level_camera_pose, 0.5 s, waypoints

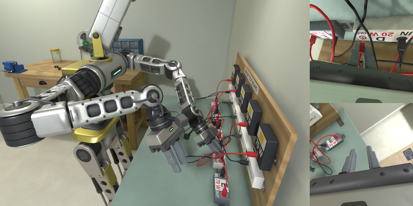R 59 391 403, 39 88 -27, -57 0 -82, 27. L 261 556 629, 57 69 -46, 63 0 78, 12. Base. Camera 1474, -1 44 90, 100 3 0
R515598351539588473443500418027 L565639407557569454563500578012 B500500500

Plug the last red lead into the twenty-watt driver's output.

L565645407557568454563500578000
